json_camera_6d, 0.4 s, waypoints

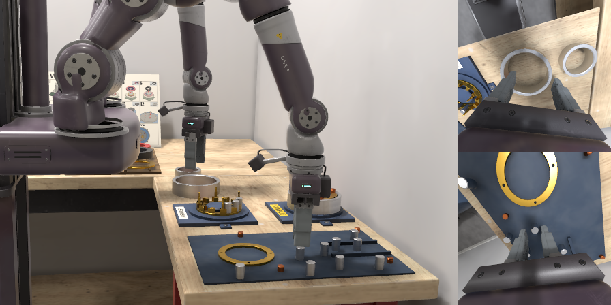R 132 153 1010, -3 98 19, 6 -19 98, 29. L -91 23 1474, -4 98 19, 22 -18 96, 73. Base. Camera 390, 4 -98 -19
{"right": {"position": [0.132, 0.153, 1.010], "rotation": [-0.998, -0.037, 0.056, 0.062, -0.192, 0.979], "gripper": 0.029}, "left": {"position": [-0.091, 0.023, 1.474], "rotation": [-0.974, -0.078, 0.212, 0.223, -0.177, 0.959], "gripper": 0.073}, "base": [0.000, 0.000, 0.000]}

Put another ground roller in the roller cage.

{"right": {"position": [0.130, 0.173, 1.015], "rotation": [-0.998, -0.038, 0.056, 0.063, -0.192, 0.979], "gripper": 0.029}, "left": {"position": [-0.091, 0.023, 1.474], "rotation": [-0.974, -0.077, 0.213, 0.223, -0.176, 0.959], "gripper": 0.073}, "base": [0.000, 0.000, 0.000]}
